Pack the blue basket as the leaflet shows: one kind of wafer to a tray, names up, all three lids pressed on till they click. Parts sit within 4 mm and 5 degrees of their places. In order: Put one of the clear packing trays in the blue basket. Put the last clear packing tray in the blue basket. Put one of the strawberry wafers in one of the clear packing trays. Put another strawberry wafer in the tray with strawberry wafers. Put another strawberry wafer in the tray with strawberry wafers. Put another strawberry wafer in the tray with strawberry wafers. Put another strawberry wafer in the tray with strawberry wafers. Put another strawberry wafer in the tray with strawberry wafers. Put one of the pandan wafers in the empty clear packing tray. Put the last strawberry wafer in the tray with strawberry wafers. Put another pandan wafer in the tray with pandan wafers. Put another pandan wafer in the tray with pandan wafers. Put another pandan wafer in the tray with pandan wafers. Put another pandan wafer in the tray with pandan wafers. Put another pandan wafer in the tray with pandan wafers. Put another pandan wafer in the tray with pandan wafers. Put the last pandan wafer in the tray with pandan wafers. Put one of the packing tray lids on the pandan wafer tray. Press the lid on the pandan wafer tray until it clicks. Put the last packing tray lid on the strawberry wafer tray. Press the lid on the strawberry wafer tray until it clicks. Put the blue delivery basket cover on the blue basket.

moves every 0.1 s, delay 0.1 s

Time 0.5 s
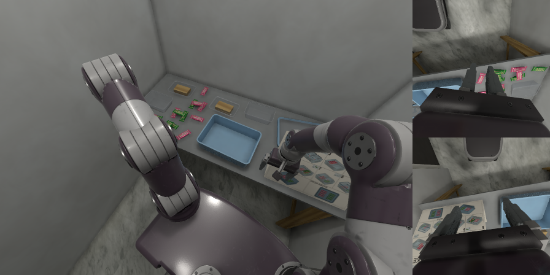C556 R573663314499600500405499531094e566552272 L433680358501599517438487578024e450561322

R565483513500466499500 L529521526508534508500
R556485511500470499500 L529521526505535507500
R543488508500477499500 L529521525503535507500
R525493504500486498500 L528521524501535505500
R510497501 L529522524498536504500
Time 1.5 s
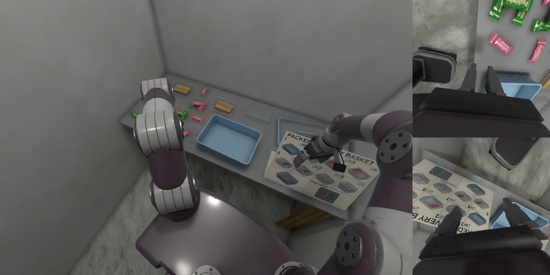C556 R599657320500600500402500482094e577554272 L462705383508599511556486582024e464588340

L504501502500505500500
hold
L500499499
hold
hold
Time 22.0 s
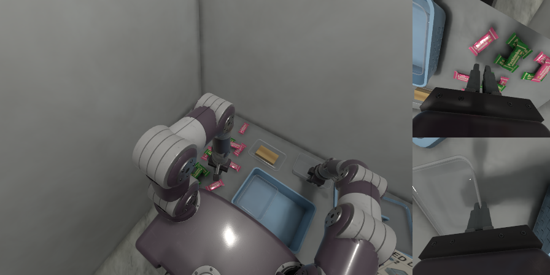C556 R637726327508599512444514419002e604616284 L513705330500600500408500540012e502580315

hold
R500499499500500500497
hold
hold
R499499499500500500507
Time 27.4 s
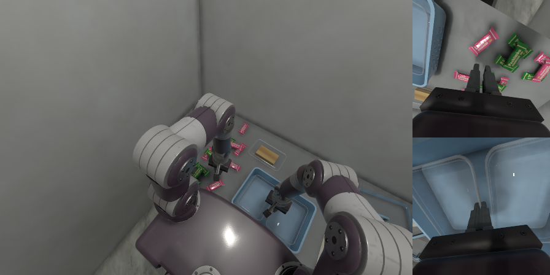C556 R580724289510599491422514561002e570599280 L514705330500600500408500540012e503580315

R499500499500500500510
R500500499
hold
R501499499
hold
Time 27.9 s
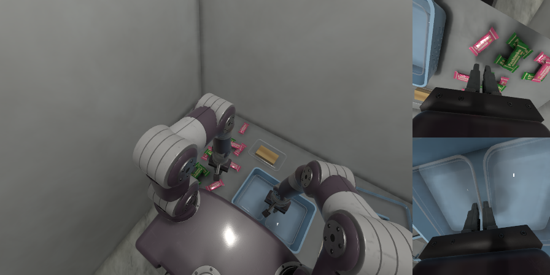C556 R580725289510599491422514561012e570600280 L514705330500600500408500540012e503580315

hold
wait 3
R498489500 L488501505500500500540
R497477501 L475503512500500500540
R498466503 L461505520500500500535
R504459505501500501500 L450507526
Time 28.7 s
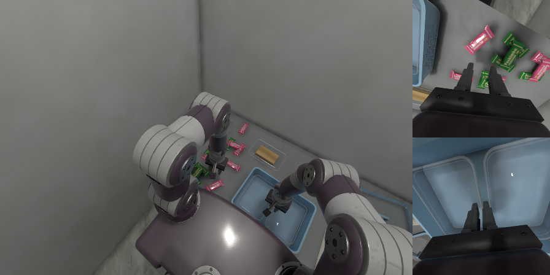C556 R579716290510599492422513562012e569591280 L504706335501600499408501540056e496581320

R520465506502500503500 L444508529
R537476508502500504500 L442508529501500501500
R548488509503500505500 L443508529
R550496509504500506500 L444509529
R541499507503500504500 L446511527
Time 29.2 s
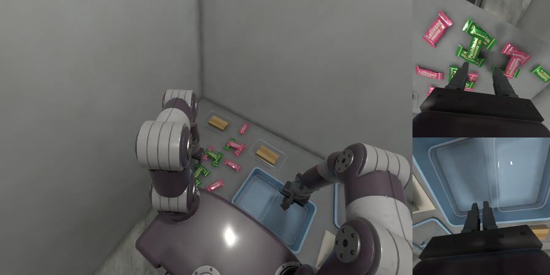C556 R598705295502600498422503562012e588580280 L474712351502600499408502540056e474588330

R528499505503500502500 L451515523
R514499502502500501500 L467520514
L486522505
L496514501
L499505500
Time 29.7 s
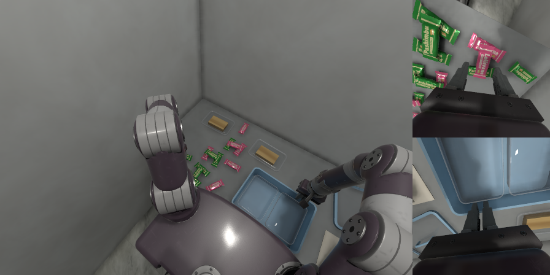C556 R606704297500600500422500562012e594581279 L460721358501600499408501540056e465598334

hold
hold
hold
hold
R501499499
R502500498
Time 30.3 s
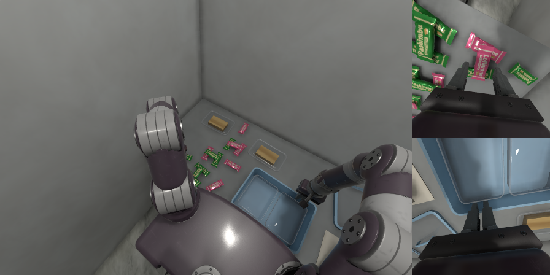C556 R606705297500600500422500562012e594581279 L460722359500600500408501540056e465599335

R501500498
hold
hold
L500505500500501501500
L500512501500502501500
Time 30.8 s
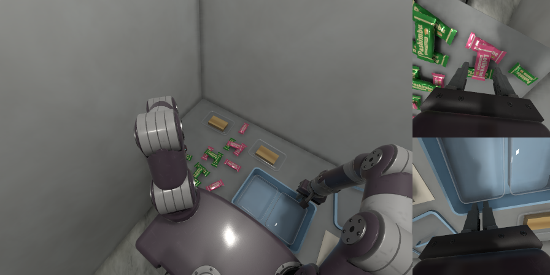C556 R606705297500600500422500562012e594581279 L460723359500600500409500541056e465600335

L500512501500502500500
L500510500
L500509499
L500508498
hold
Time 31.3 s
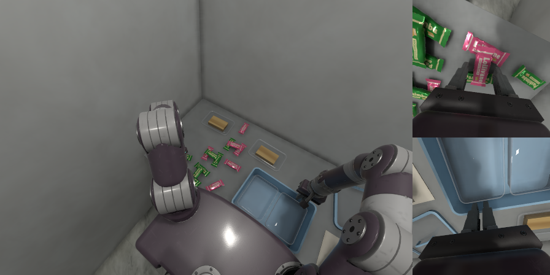C556 R606705297500600500422500562012e594581279 L460729359500600499409500542056e465606337

hold
L500499499501500500481
hold
hold
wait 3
L500485499
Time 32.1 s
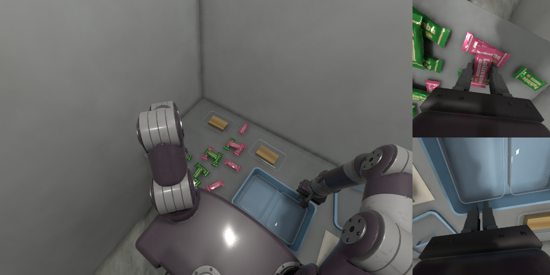C556 R606705297500600500422500562012e594581279 L460729359500600500409500542039e465606337

L501470499
L505457497504502501500
L512451495507506501500
L529457488509514501500
L545469482509521502500
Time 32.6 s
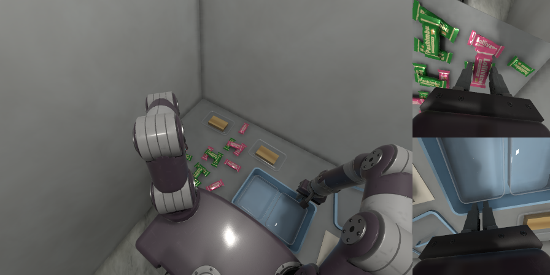C556 R606705297500600500422500562012e594581279 L466709357499599510414494551039e471586328

L556484477507526501500
L563495474506528500500
L566499473506529499500
L568499471505530498500
Re500500499 L566499470503530498500e544498494
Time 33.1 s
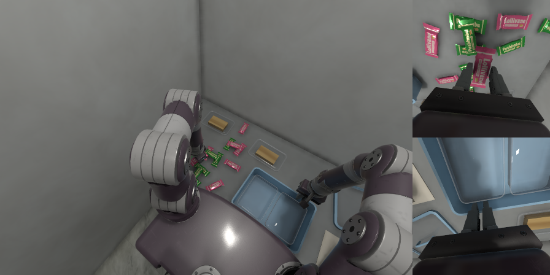C556 R606705297500600500422500562012e594581279 L498704344506598521451484586039e490580319

L565500469501530499500e544499491
L564500470501530501500e544501482
L563499470502529503500
L564498471502529505500
L563499471503529506500
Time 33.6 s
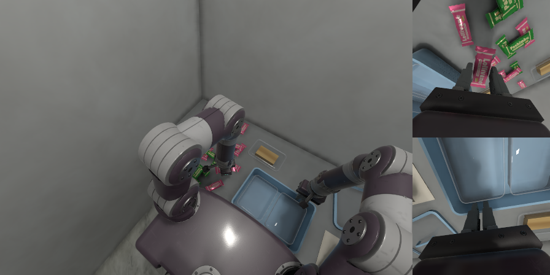C556 R606705297500600500422500562012e594582279 L529705331511597520498480598039e518580311

L564499472507529503500
L565499472510529498500
L564499473513529494500
L560501475514527493500
L540512482507518498500
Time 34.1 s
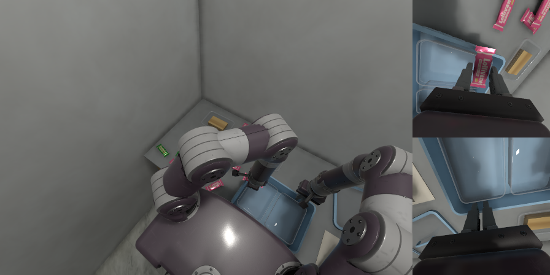C556 R606706297500600500422500562012e593582279 L563706317523593529548463580039e539584294

L518521490500508504500
L505515497498503504500
L501505499
hold
hold
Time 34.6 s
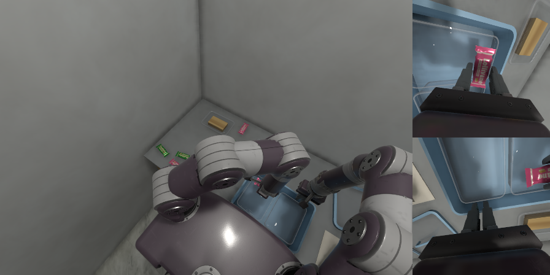C556 R606706297500600500422500562012e593582279 L571712313523593528558464573039e544590293

hold
hold
hold
hold
hold
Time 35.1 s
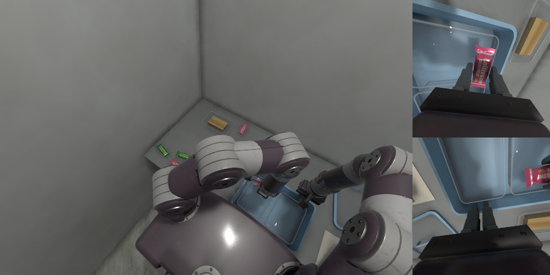C556 R606706297500600500422500562012e593582279 L571712313523593528558463573039e544590293

hold
hold
R498499500
L498499500
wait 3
L499512501
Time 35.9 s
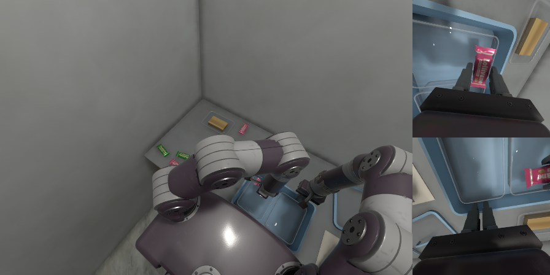C556 R606706297500600500422500562012e593582279 L571712313523593528558463573039e543590293

L499525502501500500500
R499499500 L500533503
L500535503
L499527502
L499515501
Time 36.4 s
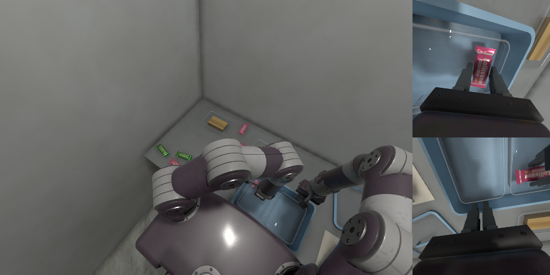C556 R606705297500600500422500562012e593582279 L571727315523593529558463572039e546606295

L499506500
L499501499500500499503
hold
L499499500500500500500
L499500501
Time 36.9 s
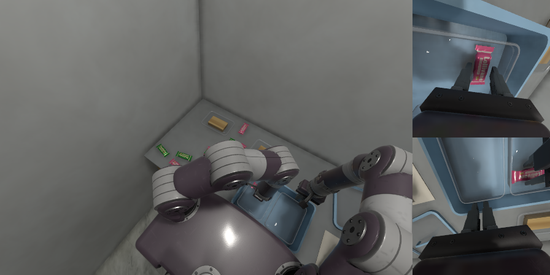C556 R606705297500600500422500562012e593582279 L571730315523593529558463572042e546608295

L500500501500500500496
L501499501
L500498501
hold
L499499500
